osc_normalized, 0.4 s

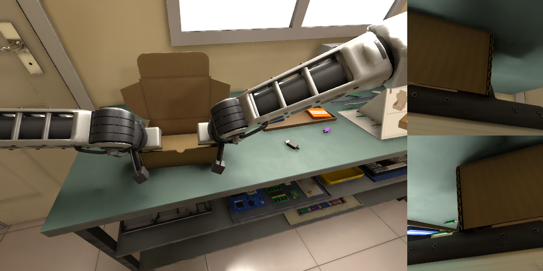R 482 10 802, 59 13 -80, -21 98 0, 9. L 437 205 804, 60 13 -79, -21 98 0, 9. Base. Head 6 41. Camera 120 8 1134, 75 8 -66, 10 -99 0

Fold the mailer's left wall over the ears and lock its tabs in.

[0.000, 0.003, 0.069, -0.005, -0.002, -0.007, 0.52, 0.001, -0.003, 0.073, 0.003, 0.001, 0.001, 1.00, 0.000, 0.000, 0.000, 0.000, 0.000]
